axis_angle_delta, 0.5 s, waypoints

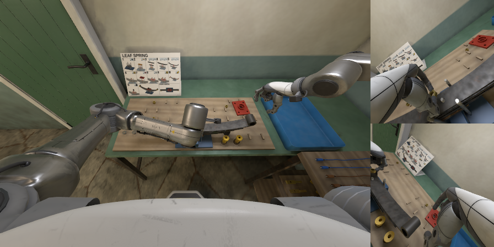R 513 -352 276, 1 0 -100, 94 35 1, 38, tips 13 13 128, 16 89 129, 7 47 80, -11 43 72. L 495 -46 174, 4 0 -100, -100 -5 -4, 5, tips 17 -35 122, 18 -65 123, 7 -49 68, -11 -47 60. Base. Head 0 55. Camera 127 -4 690, 57 0 -82, 0 -100 0

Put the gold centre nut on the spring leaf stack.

right position: 0.0 0.1 0.0; rotation: -0.96 0.27 0.12 0.1; gripper: 3.9; thumb: 0.0 0.0 0.0; index: 0.0 0.0 0.0; middle: 0.0 0.0 0.0; ring: 0.0 0.0 0.0
left position: -0.4 -0.5 -2.2; rotation: -0.06 0.39 -0.92 0.5; gripper: 0.0; thumb: 0.1 -0.9 -0.3; index: 0.2 0.9 -0.3; middle: 0.0 0.0 0.0; ring: 0.0 0.0 0.0
base: 0.0 0.0 0.0
